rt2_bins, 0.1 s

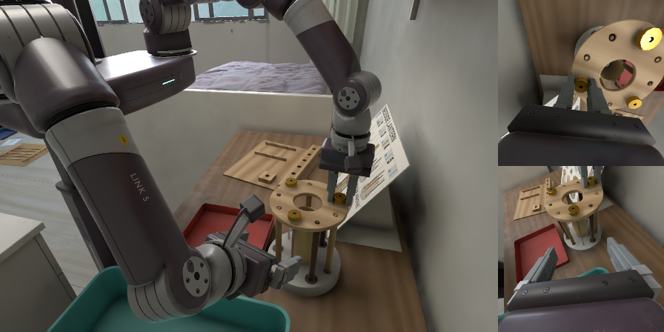R 507 -109 226, 5 82 -57, 100 -7 -1, 94. L 573 102 225, 0 0 -100, -99 -13 0, 27. Base. Camera 666 -402 598, -46 72 -52, 86 51 -4

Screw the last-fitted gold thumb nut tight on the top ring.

0 128 128 128 128 128 128 0 128 128 128 128 128 85 254 128 128 128
